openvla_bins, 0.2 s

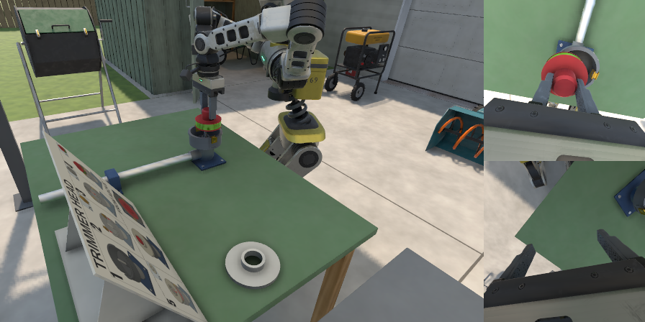R -146 -337 1159, -6 85 52, 7 52 -85, 110. L -106 -154 939, -5 86 52, -59 -44 68, 39. Base. Camera 553, 6 -85 -52

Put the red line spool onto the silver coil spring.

128 128 128 128 128 128 255 121 125 142 128 128 128 67 128 128 128
